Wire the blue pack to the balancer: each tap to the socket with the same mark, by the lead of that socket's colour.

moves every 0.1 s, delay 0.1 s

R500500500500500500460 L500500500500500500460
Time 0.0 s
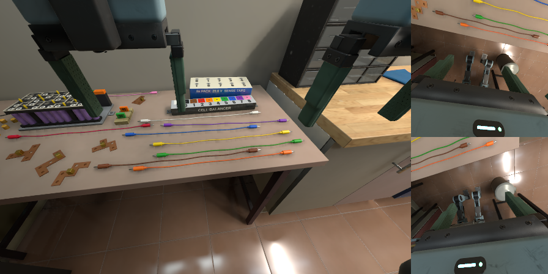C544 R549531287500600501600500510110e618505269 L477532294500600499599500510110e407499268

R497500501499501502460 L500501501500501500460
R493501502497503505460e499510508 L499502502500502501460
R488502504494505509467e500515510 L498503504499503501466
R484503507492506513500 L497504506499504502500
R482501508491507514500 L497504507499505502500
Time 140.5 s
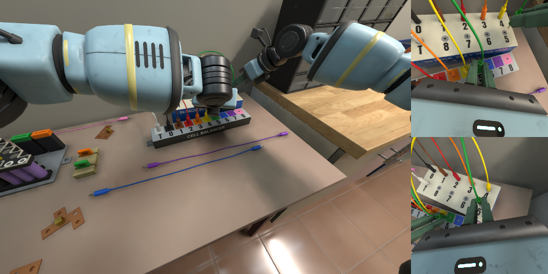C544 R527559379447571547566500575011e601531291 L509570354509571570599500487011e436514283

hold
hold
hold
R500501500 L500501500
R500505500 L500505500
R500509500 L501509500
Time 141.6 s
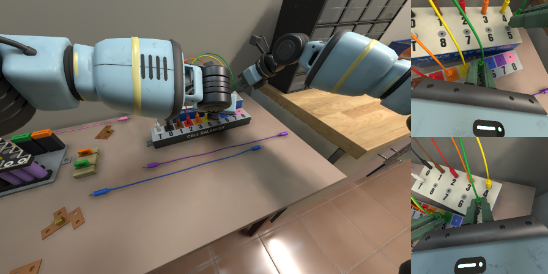C544 R527564379447570547566500575011e601533291 L510574354509571570599500487011e437516283

hold
hold
R500508500 L500506500
R500512500 L499510500
R500515500 L499513500
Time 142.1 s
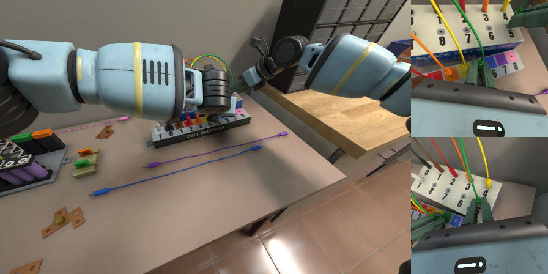C544 R527565379447570548566500575011e602534291 L510576354509570571599500487011e437517284

R500516500 L499515500
R500519500 L499517500e503503501
R500522500 L499517500e503503501
hold
hold
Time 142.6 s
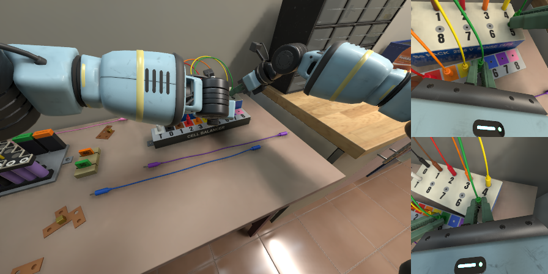C544 R527567379445568549567499575011e603536292 L510578355510568572599500487011e437518285

R499513500 L499513500
R499508500 L499508500
R499504500 L499503500
R500500500 L499500500
R500499500 L499499500
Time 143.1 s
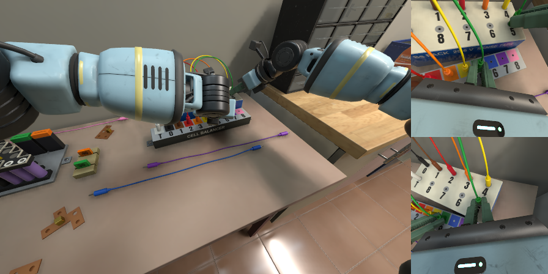C544 R527566378446570548566500575011e602535291 L510577354509570571599500487011e437517284

hold
R500499500500500499500
hold
hold
hold
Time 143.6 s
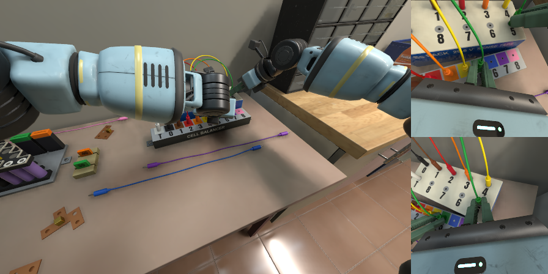C544 R527566378447571547566500575011e602535291 L510577354509571570599500487011e437517284

R500499500500500500510 L499499500500500500510
hold
hold
hold
R501500499 L500498498
R505492495e507493495 L499491493
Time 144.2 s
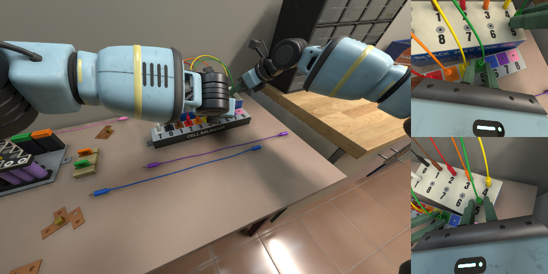C544 R527566379447571547566500575021e602535291 L509577354509571570599500487021e437517284

R510483491 L498483486
R513476486500499498500 L496475480499501501500
R513476483499497495500 L491472477496503503500
R509477482498494491500 L484470477492506506500e482476487
R505481482497492487500 L478471477490508509500e477483488
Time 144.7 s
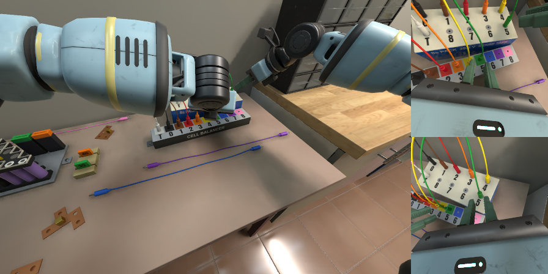C544 R532557373448572546565498576021e607530288 L507567346509573568599501485021e431510281

R503484482497492485500 L475472478488509510500e478494493
R503485482497491485500 L474474479487509510500e478500495
R502488482496491485500 L475477479488510510500e482501496
R502490482496491485539 L475481479488510510539
R502493482497491485500e490481498 L475486480488509510500
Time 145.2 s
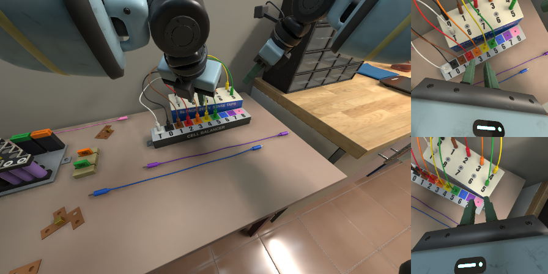C544 R534548362464587534550487586021e603519287 L494551334505586550593514467021e420505276

R503496482497491485500e490484499 L475490480487509510500e490500497
R503498481497491485500 L475494480487509510500e490508501
R503502482497491485500 L475499480488509510500
R502504482497491485500 L475503479488509510500
R502506482497492485500 L475505479488509510500
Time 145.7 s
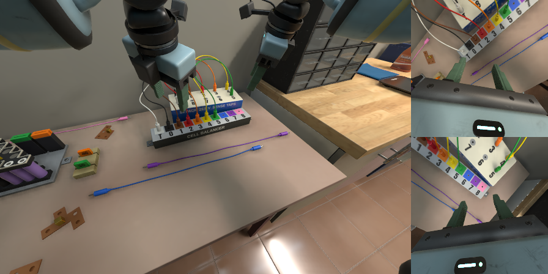C544 R536546352485596524529481594060e598512287 L480546322495596529582520447060e413506274

R502507482497491485500 L475507480488510510500e491498495
R502508482497491485500 L475508480488510510500e492496494
R503507482497492485500 L476507480488509510500e493498496
R502506482497491485500 L476507479488509510500
R502507482497491485500 L475508479488509510500
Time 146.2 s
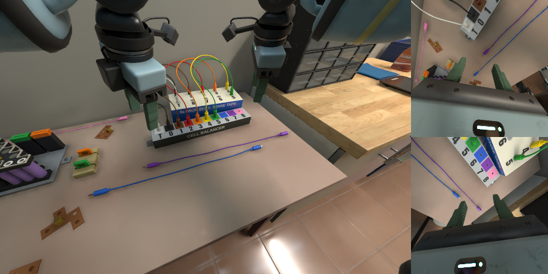C544 R537550342509598518508481598060e593509288 L466550311481598509567520428060e408505272

R502508482496491485500 L475509480487509510500
R502509482496491485500 L475509481488509510500
R502511482497491485500e488494501 L476510480488509510500e493499495
R501516482497491485500 L476515480488509510500e494495494
R502521482497492485500 L476521480488510510500e495496495
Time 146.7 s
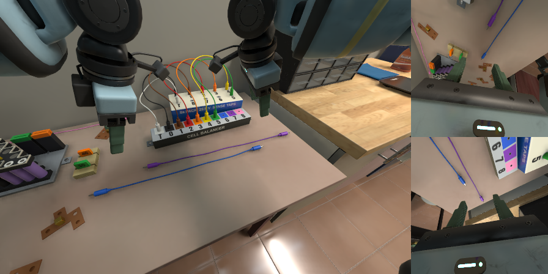C544 R538555332534593516486488598060e587506288 L453555300463593492549513414060e403507270

R501527483497492486500 L477528482489509509500e495502498
R502530485497492487500 L480531484490508509500e496504500
R501526488498494490500 L484526487492506507500e500500500
R501518492499496494500 L490517491495504504500e501499500
R500510496499498497500 L495509496497502502500
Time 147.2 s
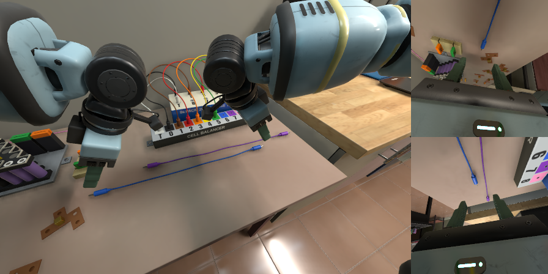C544 R539568324554582518470499595060e581509291 L441569290446582482534502406060e401507269

R500504499 L499505499
R500502500
hold
hold
hold
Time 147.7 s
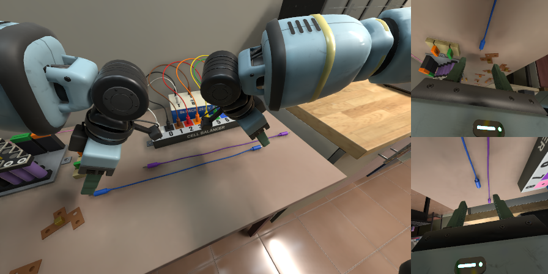C544 R539572323556581519468500595060e580510292 L440571289444581481532500405060e401507270

R501505501501500497460 L498506499499500503460
R503512502502499494500 L496513498498500506500
R505518503503499491500 L495521498497499508500
R506521503504499490500 L495525498497499510500e517507512
R505523502503499493500 L496525498498500507500e518501509
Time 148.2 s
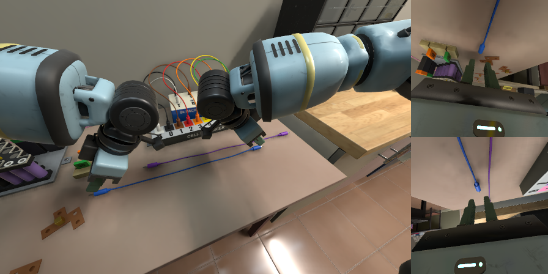C544 R540577324563574522467500594020e577512294 L438578288437574478533500406020e404510273

R503522501 L498522499499500503500e511502506
R501516500 L499516500
R500511500 L499511500
R499505500 L500505500
R499503499500500500500
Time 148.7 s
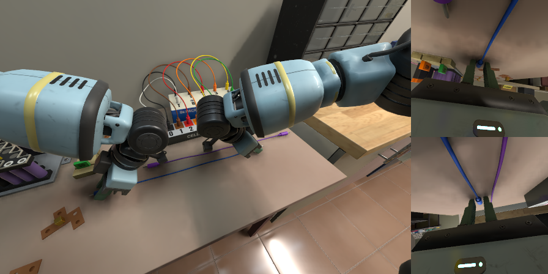C544 R541586324566571524467500594020e574517296 L437587288433571477533500406019e409512276

hold
R499503500499500500481 L501502500500500500481
hold
R500503499
hold
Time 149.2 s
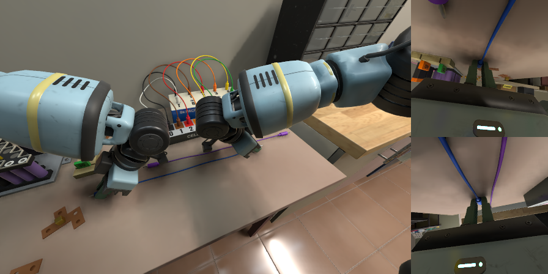C544 R541586324567570524467499594011e573517296 L437587288433570477533500406011e410513277

hold
hold
R499492499 L500491502
R498480499499500501500 L502479503501500499500
R498469502501503503500 L507469505502497498500
R498467505502507506500e506481492 L512467509504493496500
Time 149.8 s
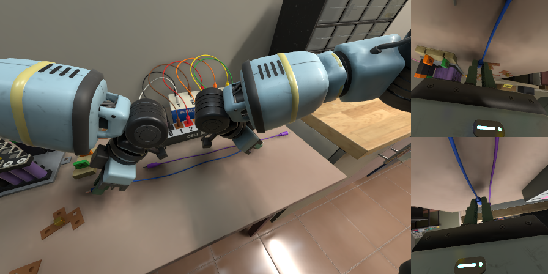C544 R541580324566571523467500594011e574515295 L438581289434571477533501406011e409510275

R498471509502511509500 L516470515507489495500
R497476511502513511500 L520474518509486494500e508486496
R498478512502514511500 L522477519510486493500e509488497
R498478513503514511500 L522477520510486492500e509489497
R497478512503513512500 L521478519509486492500
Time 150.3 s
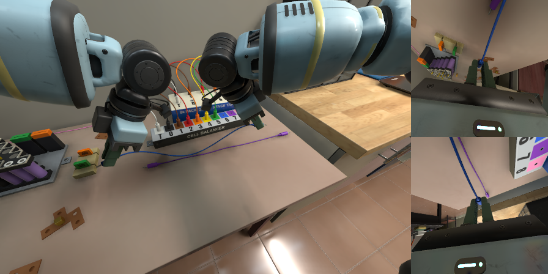C544 R539565329556582512490492599011e578509292 L448566298448582475555509417011e412503272

R497478512503513512500 L522477520510486493500
R498480512503514512500 L522479520510486493500
R497482512503514511500 L522481520510486493500
R496483512503514511500 L522482520510486493500
R497483512503514512500 L521482519510486492500
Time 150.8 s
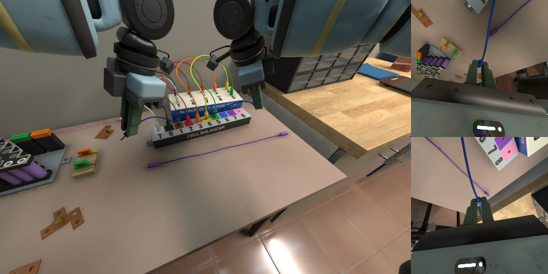C544 R538554336539592505519487597011e580507291 L460554309467592479576514437011e417499272

R498484512503513512500 L522484519510486492500e511493499
R497486513503513512500 L522485520509485493500e514493499
R496487512502514511500 L522487520509486493500
R497488512502514511500 L522488521510486493500
R495489513503512512500 L522489521511486493500
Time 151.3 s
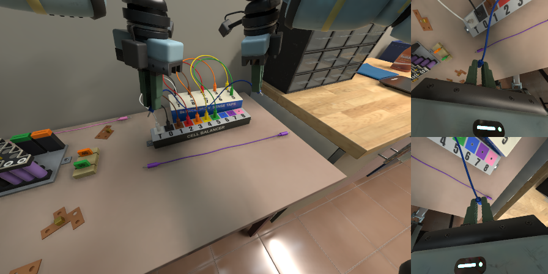C544 R536546343518598502546490588011e581506290 L472546320484598490592511463011e424496272

R495489514504511513500e504498498 L524490521511487492500
R494491515504509514500 L525492522512489492500e509505505
R492491517504507515500 L526495524514489493500e508508507
R490494519505503516500 L528499525515491494500e508511508
R488497520506498516500 L528502525516494494500e507513509
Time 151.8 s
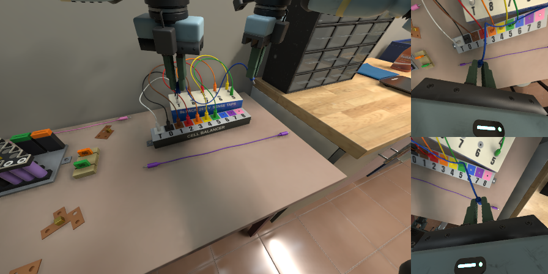C544 R533540351492599507562499578011e583507290 L486541332498599511599503487011e430497274

R486500520506494516500 L527506523516497495500
R485501520506491515500 L526508521516499497500
R486503519507489514500 L524510519516500498500
R486504518508489514500 L523511518515501498500
R486503518507489513500 L522511518515501498500
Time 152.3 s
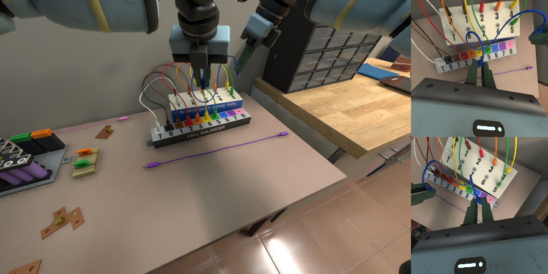C544 R525540362463592515549505587011e585513292 L501545344504592540600500491011e435501277

R485503517507488513500 L521511518514501499500
R484504517507488513500 L521511517514502499500
R486505518507489513500 L522511517515502499500e514503502
R486510516507489512500 L521517517514501499500e515505502
R488517514506490511500 L518523515512501499500e513510504
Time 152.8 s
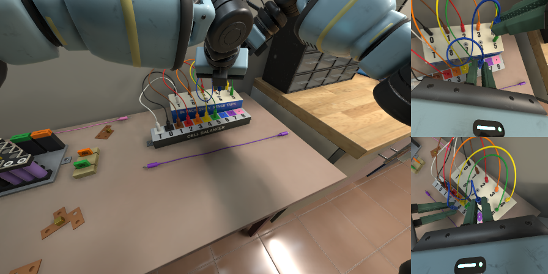C544 R517543372439577516528503596011e582523296 L513552353507577563599500488011e442504278

R492526510503494507500 L511530510508501499500e508513506
R496531504502498503500 L505533504e504514506
R499528501501499501500 L501528501e502512505
R501522500 L501522500500500500500e500509503
R500513499 L500513500
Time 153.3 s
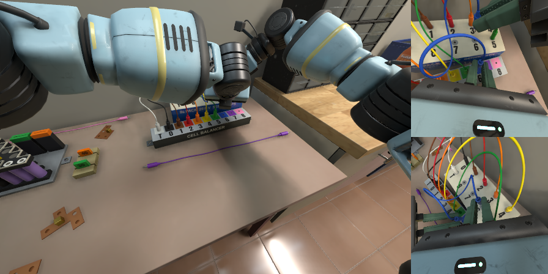C544 R514557375430570514520500598011e581533298 L517567357509571570599500487011e446511281

R500506499 L499506500
hold
hold
L500500500
hold
